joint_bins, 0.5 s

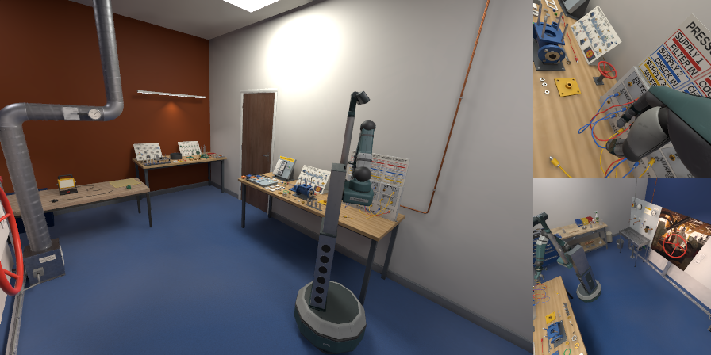R joints -90 20 121 3 0, 46 510 1182, 0 -2 -100, 0 100 -2, 13, tips 15 27 124, 15 67 126, 6 43 74. Torso joints 855. Base. Camera -129 -1583 1711, -28 92 -28, 95 31 5

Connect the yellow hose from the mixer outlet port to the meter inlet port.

128 141 135 108 139 35 128 128 128 128 128 128 128 128 128 128 128 128 128
